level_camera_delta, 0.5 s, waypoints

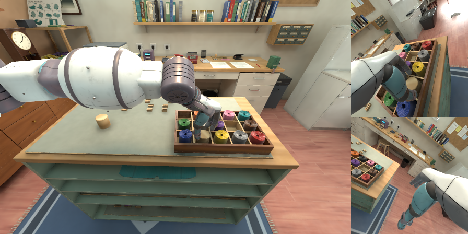R 579 100 211, 0 100 0, 7 0 100, 119, tips 21 -14 152, 30 130 154, 6 130 155. L 112 341 362, 2 100 1, -75 2 -66, 57, tips 22 -17 153, 30 -94 155, 6 -95 155. Base. Head 4 38. Camera 436, 0 61 79, 100 0 0

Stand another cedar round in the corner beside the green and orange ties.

R500500500t500500500i500500500 L336478544500497501508t500502500i500493500m500494500 B500500500 E499500
